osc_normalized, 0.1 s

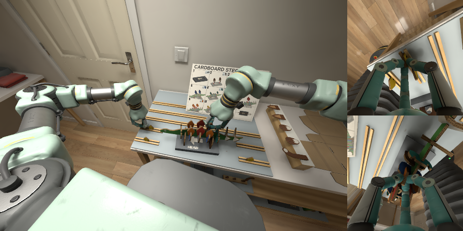R 462 -19 154, -1 17 -99, -98 -19 -2, 1, tips 0 -11 145, 5 5 144, -6 5 144. L 414 339 50, 0 0 -100, 99 14 0, 2, tips 0 11 146, 6 -5 144, -6 -5 144. Base. Camera 100 30 586, 62 23 -75, 35 -94 0

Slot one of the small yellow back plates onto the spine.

[0.000, 0.000, 0.003, 0.000, 0.000, 0.000, 0.99, 0.000, -0.027, 0.010, 0.032, 0.019, 0.013, -0.029, 0.019, 0.013, 0.005, -0.032, 0.088, 0.000, 0.001, 0.008, 0.89, 0.000, -0.006, -0.003, 0.006, 0.005, 0.003, 0.000, 0.000, 0.000, 0.000, 0.000, 0.000]
